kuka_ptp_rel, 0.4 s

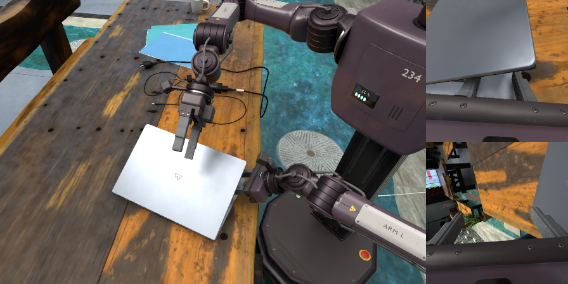R joints 70 81 -67 123 -38 -4 1, 541 -213 216, 67 50 -54, -43 -33 -84, 110. L joints 54 27 -89 108 -17 -31 -114, 416 -172 34, 37 -74 -56, -89 -45 0, 50. Torso joints 644. Camera 772 177 728, -43 -53 -73, -79 61 2

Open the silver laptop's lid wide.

R: PTP_REL {A1 -0.12, A2 20.26, A3 -5.82, A4 9.91, A5 7.81, A6 12.09, A7 -5.38}
L: PTP_REL {A1 -0.89, A2 -0.42, A3 -1.25, A4 -1.64, A5 2.20, A6 0.86, A7 -1.73}
